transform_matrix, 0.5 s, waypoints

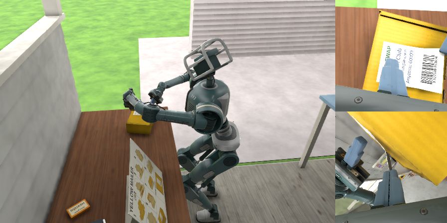R 408 -138 889, 31 92 -25, -58 -2 -81, 0. L 503 -93 887, -6 -55 -83, -100 8 2, 0. Base. Camera 196 1347 1839, 5 -83 -56, -100 -6 0
right matrix: 0.750 -0.582 0.314 0.408 -0.398 -0.018 0.917 -0.138 -0.528 -0.813 -0.245 0.889; gripper: 0.000
left matrix: -0.055 -0.997 -0.063 0.503 -0.828 0.081 -0.555 -0.093 0.558 0.021 -0.830 0.887; gripper: 0.000
base: 0.000 0.000 0.000

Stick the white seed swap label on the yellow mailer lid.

left matrix: -0.059 -0.997 -0.054 0.502 -0.826 0.079 -0.558 -0.104 0.560 0.012 -0.828 0.862
